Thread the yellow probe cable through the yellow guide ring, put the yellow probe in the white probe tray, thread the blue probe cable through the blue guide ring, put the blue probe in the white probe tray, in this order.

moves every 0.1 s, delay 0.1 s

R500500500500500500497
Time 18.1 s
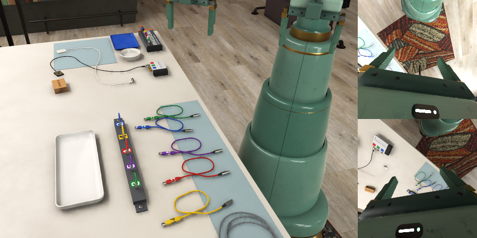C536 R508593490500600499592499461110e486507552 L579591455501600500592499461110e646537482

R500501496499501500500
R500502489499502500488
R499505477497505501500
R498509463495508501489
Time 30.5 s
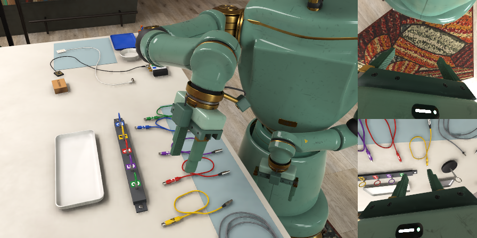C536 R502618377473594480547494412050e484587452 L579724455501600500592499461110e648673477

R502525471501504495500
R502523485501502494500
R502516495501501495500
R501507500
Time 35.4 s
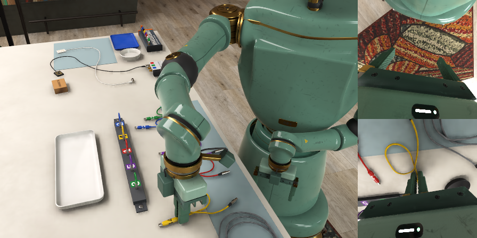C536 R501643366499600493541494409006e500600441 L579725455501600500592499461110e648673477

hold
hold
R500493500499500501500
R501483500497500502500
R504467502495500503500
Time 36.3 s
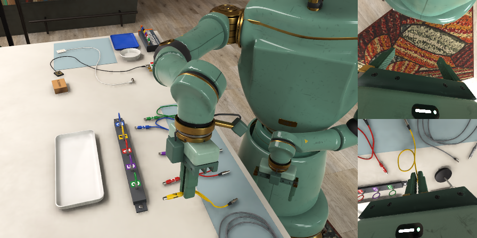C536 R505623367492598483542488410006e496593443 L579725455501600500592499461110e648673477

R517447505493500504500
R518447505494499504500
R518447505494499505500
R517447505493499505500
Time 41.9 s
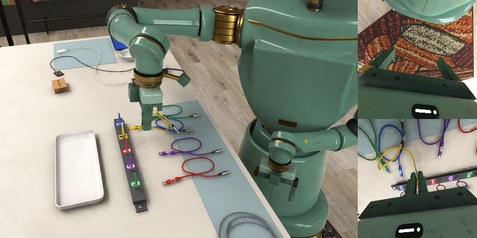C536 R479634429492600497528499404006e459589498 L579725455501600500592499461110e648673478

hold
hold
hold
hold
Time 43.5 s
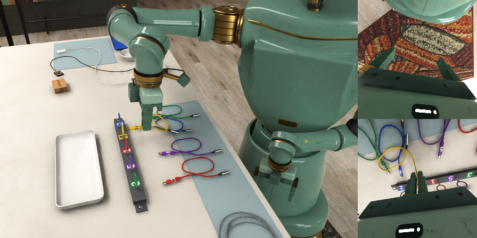C536 R479634429492600497528499404006e459589498 L579725455501600500592499461110e648673478

hold
hold
hold
hold
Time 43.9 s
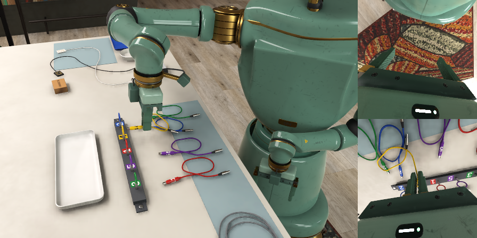C536 R479634429492600497528499404006e459589498 L579725455501600500592499461110e648673478

hold
hold
hold
hold
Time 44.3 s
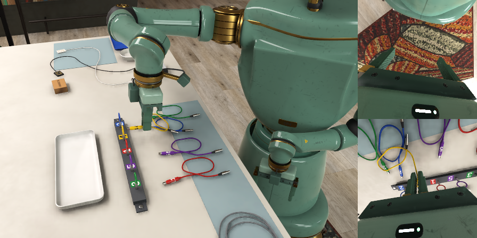C536 R479634429492600497528499404006e459589498 L579725455501600500592499461110e648673478

hold
hold
R495501499500499500500
R490502497500498500500
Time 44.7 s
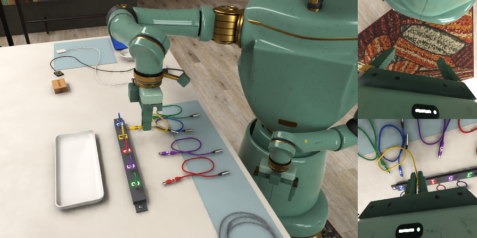C536 R479634429492600497528499404006e459589498 L579725455501600500592499461110e648673478

R485501496
R483499495
R483499495
R484500496
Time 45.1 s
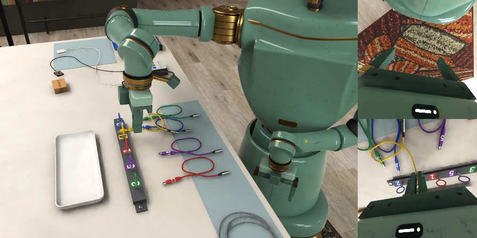C536 R472634427492600497529499404006e459590498 L579725455501600500592499461110e648673478

R487501497
R491502498
R496502499
hold
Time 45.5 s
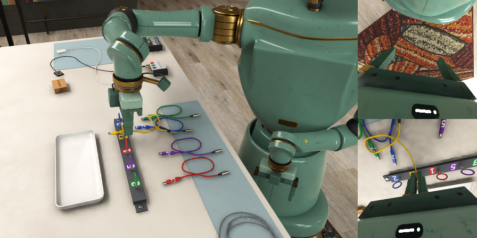C536 R468635426492600497529499404006e459591498 L579725455501600500592499461110e648673478

hold
R500500500500500501534
hold
R499500500500500500500
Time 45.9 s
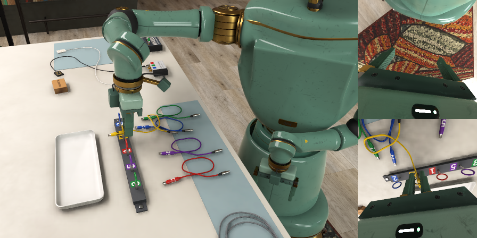C536 R468635426491600497529500404030e459591498 L579725455501600500592499461110e648673478

R500499501
hold
hold
hold
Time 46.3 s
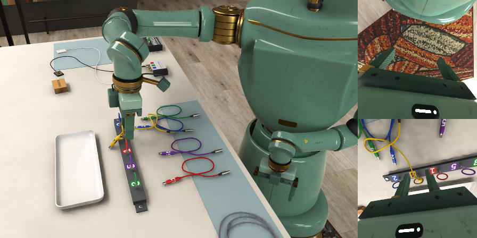C536 R467635426492600497529500404040e459591498 L579725455501600500592499461110e648673478

hold
R497499499501500498500
R493499497501500496497
R488501495502498494500
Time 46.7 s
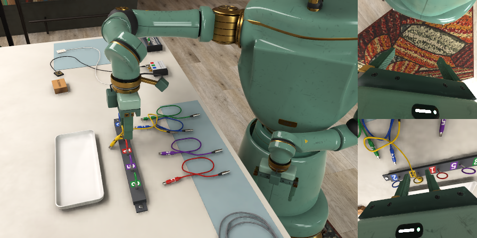C536 R466635426494600498529500404039e459591498 L579725455501600500592499461110e648673478

R485505494502496493492
R485511493501492496500
R487515494500489499497
R491513496500490501500
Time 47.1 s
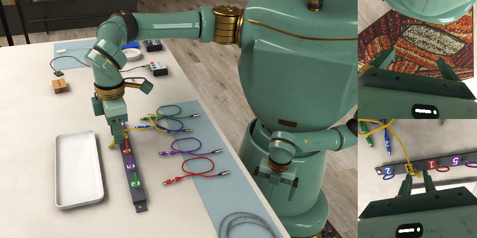C536 R460639423501600500537500407026e459592495 L579725455501600500592499461110e648673478

R494508497499494501500
R498503499499497501500
hold
hold
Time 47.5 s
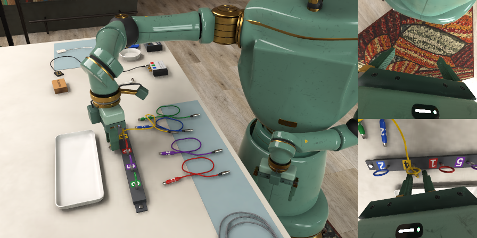C536 R458642422500600499545499411026e459595494 L579725455501600500592499461110e648673478

R500500500500500500474
hold
hold
hold
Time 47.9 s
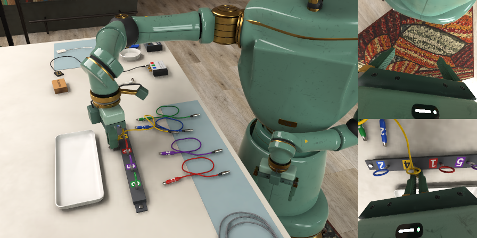C536 R458642422500600500545499411008e459595494 L579725455501600500592499461110e648673478

hold
hold
hold
hold
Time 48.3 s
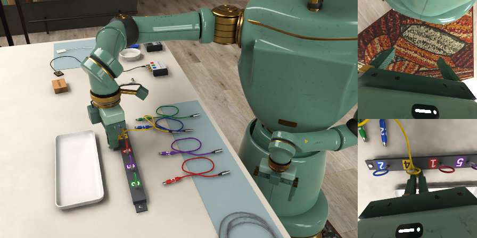C536 R458642422500600500545499411008e459595494 L579725455501600500592499461110e648673478

hold
hold
hold
hold
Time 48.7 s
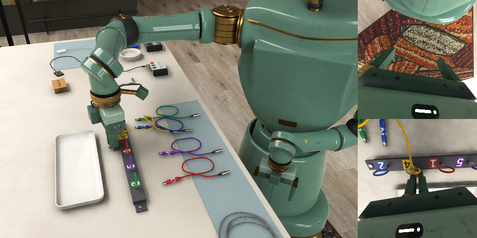C536 R458642422500600499545499411008e459595494 L579725455501600500592499461110e648673478

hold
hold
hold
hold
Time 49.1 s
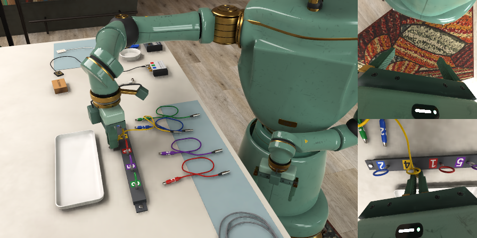C536 R458642422500600499545499411008e459595494 L579725455501600500592499461110e648673478

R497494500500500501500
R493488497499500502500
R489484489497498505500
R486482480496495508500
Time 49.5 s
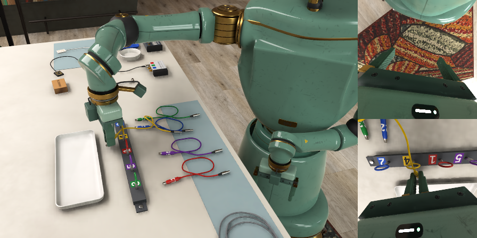C536 R456639421498600498545499411008e459594493 L579725455501600500592499461110e648673478

R486486471495493510500
R488491465493491511500
R489494463492490512500
R488495462491490512500
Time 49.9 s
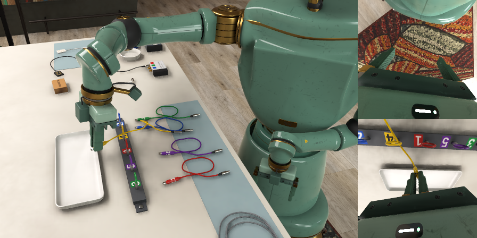C536 R450634408485598490555500417008e462593486 L579725455501600500592499461110e648673478

R487497461490491513500
R486500460490493513500
R485502460490497512500
R485506463491499511500
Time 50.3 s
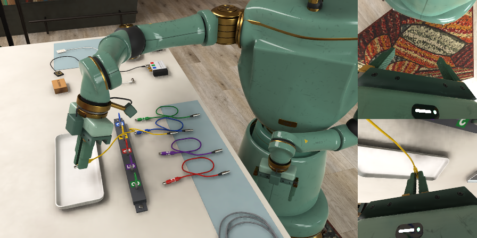C536 R444633391470592475564500423008e465596477 L579725455501600500592499461110e648673478

R489511470492499509500
R494515478493499507500
R500514489
R504512497498500502510
